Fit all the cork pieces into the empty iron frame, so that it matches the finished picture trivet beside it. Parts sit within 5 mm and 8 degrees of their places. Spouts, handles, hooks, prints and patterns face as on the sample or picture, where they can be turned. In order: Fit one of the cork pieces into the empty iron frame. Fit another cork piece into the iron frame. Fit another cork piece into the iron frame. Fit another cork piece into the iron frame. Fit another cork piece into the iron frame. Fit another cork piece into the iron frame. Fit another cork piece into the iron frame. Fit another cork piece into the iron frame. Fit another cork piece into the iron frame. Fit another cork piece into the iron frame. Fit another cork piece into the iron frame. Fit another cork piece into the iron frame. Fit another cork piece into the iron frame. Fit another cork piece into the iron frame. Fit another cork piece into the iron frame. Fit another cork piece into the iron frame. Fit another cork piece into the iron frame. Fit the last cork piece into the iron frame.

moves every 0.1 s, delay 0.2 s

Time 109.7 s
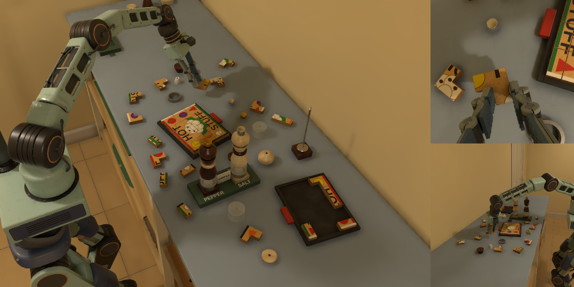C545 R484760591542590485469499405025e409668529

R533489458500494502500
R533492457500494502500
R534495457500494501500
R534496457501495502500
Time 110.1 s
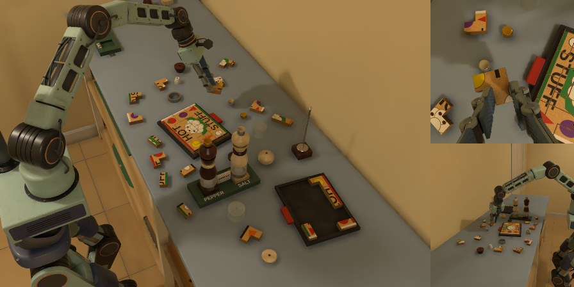C545 R499753572541591490479499402025e416655518

R534497457501495502500
R534496457501495502500
R534495458501494503500
R534494458500494503500
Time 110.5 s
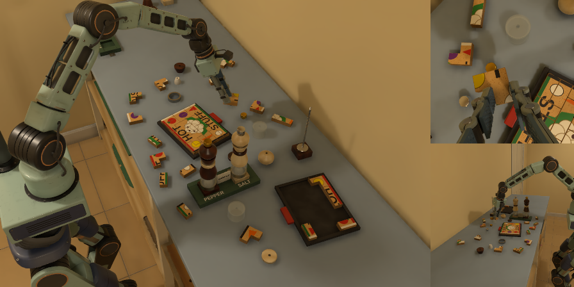C545 R513752553539592495488500401025e425648507

R534495456500494503500
R534494457501494502500
R535493457501493502500
R535493458501493502500
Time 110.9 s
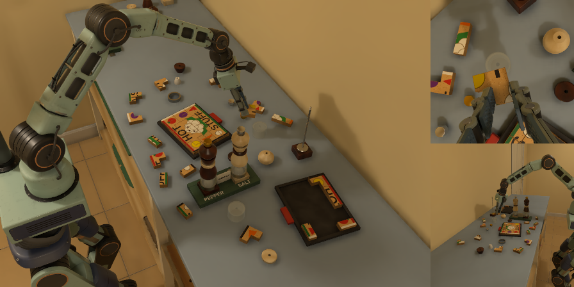C545 R528749535535594499497500400025e435646495

R534494458501494503500
R534494458501494503500
R534495457501493502500
R534498456501493502500
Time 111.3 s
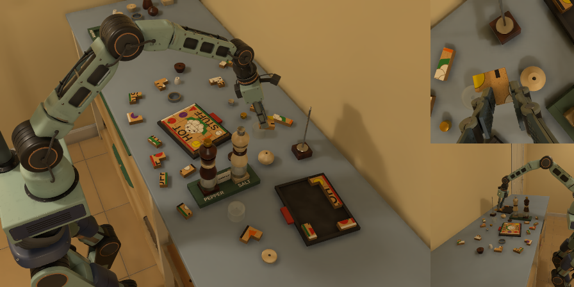C545 R543746516531595503506502400025e446649482

R534502456501494501500
R533507457502494500500
R530513458501494498500
R528519457501494495500
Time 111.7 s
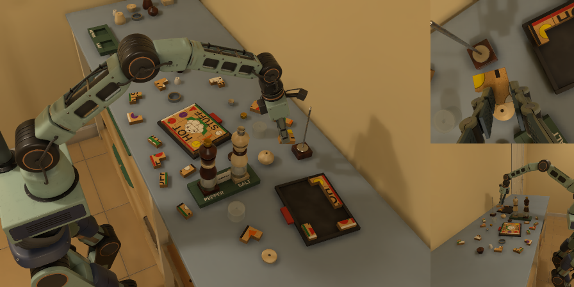C545 R557746497527596508516504401025e457658469

R525525459501494493500
R523527460500494492500
R519526465500495491500
R515523472500496492500
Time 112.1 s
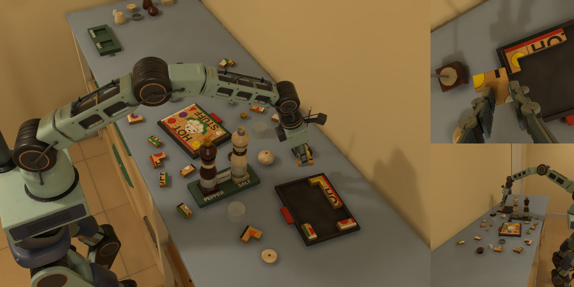C545 R569755478533594512526503403025e463665458

R511518478500497494500
R508514484500497496500
R505507491
R501501498500500499500
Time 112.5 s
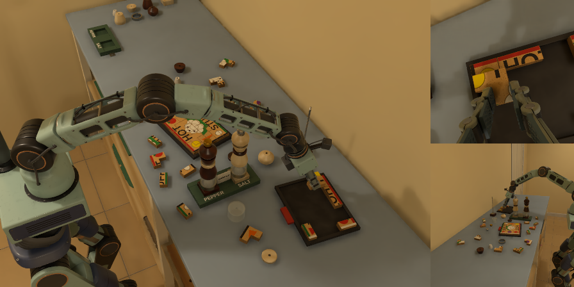C545 R575765467541590514532501405025e465669450

hold
R500500501
R500501500
R500503500
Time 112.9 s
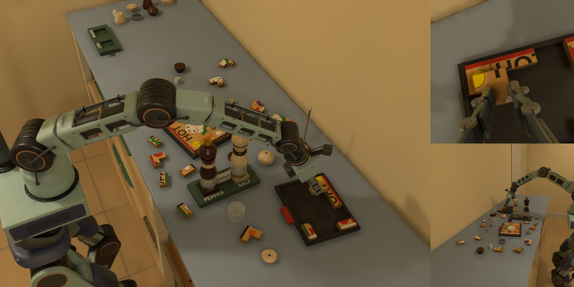C545 R576766466543589515533500405025e465669450

R500504499
R500506499
R500506499
R500506500
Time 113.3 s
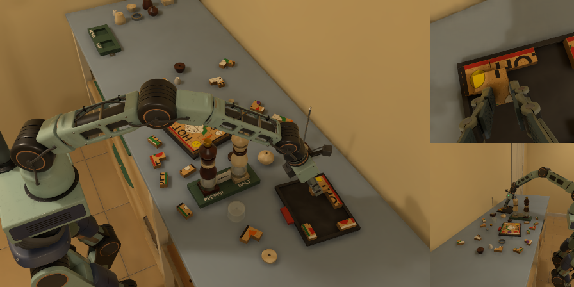C545 R576767465542589515533500405025e465670450

R501505501
R502505501
R501505500499500499500
R500505500
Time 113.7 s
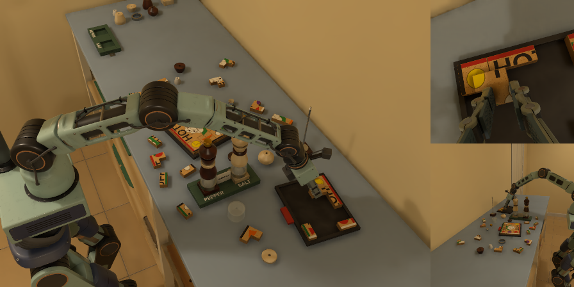C545 R576770465542589515533500405025e466672450

R500505500
R500504500
hold
hold
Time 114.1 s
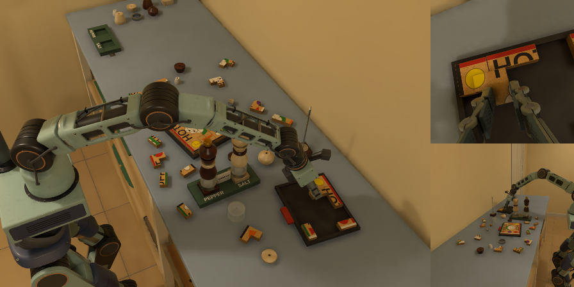C545 R576772465543589514533499405025e466672450

R500501500500500500510
R500501500500500500505
hold
hold
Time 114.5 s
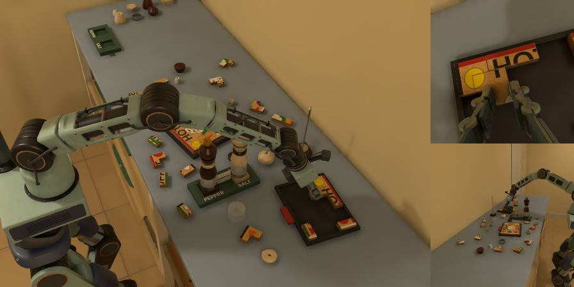C545 R576772465543589514533499405030e467672450

R500498500
R500491500
R498485504500499501500
R493482519499495504500
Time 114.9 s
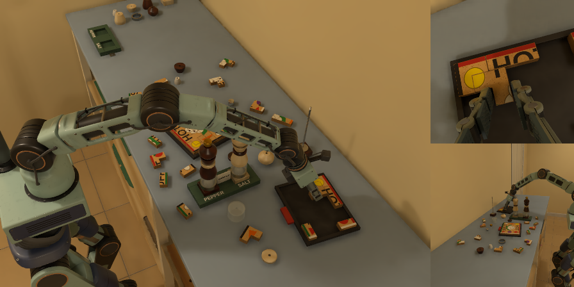C545 R576772465543589514533499405030e466671450

R489482534497492506537
R485482544496490507500
R483482548497490508500
R481483549498490507500
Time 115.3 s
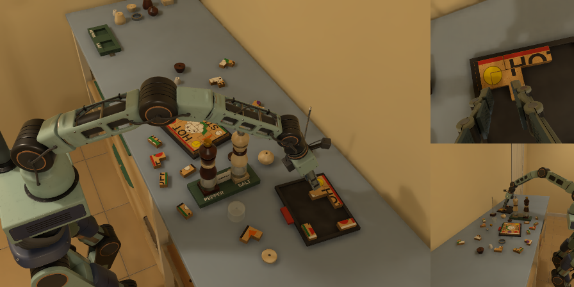C545 R573764475536592515540499408036e465669457

R481486548498490506500
R479487549498489505500
R478490550499489504500
R478494549500489502500
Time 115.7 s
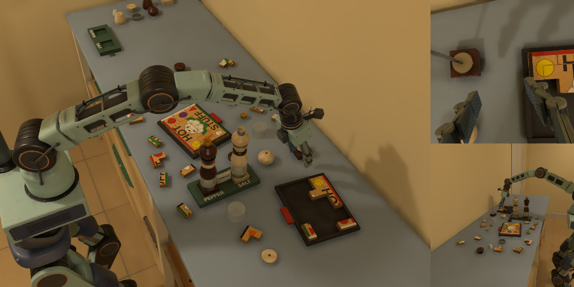C545 R565757497525596516554500416067e464669467

R477498549501489501500
R477501549502489500500
R479503550502489498500
R481506551502489498500
